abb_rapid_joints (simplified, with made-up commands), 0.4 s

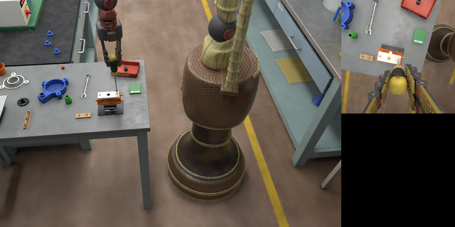R joints -30 -3 30 92 -1 60 -86, 481 259 1129, 2 0 -100, -89 -45 -2, 31. Torso joints 236. Base. Camera 140 1290 1974, 6 -67 -74, -99 -11 2
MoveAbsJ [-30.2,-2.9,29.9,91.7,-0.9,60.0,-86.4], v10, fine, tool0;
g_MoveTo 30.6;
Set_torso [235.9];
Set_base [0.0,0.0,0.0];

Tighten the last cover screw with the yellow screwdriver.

MoveAbsJ [-30.3,-2.2,30.2,91.8,-0.6,58.3,-138.3], v30, fine, tool0;
g_MoveTo 0.0;
